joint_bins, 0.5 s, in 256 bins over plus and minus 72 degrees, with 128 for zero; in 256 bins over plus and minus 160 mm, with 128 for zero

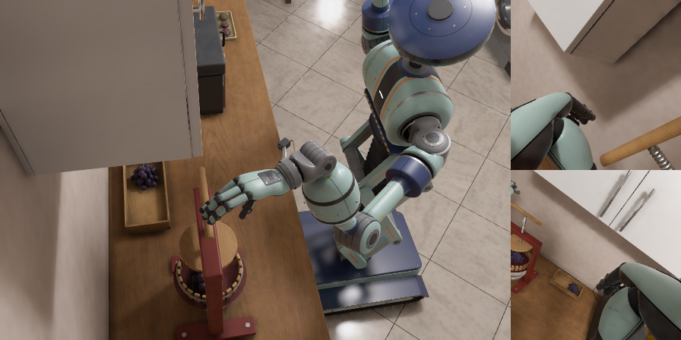R joints 167 2 -94 44 -59 116 -132, 314 -4 734, 0 0 -100, 100 0 0, 96, tips 15 -12 123, 21 106 124, 4 106 125, -13 107 122. L joints 81 40 -16 88 17 -82 16, 664 473 556, 65 28 -70, -66 -25 -71, 96, tips 15 15 122, 21 -105 124, 4 -109 124, -13 -109 120. Torso joints 461. Camera 731 1001 1450, -13 -57 -81, -98 17 4

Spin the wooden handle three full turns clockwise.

128 128 128 128 128 128 128 255 128 128 128 128 128 128 128 128 128 128 128 128 138 120 124 95 125 151 120 255 128 128 128 128 128 128 128 128 128 128 128 128 128
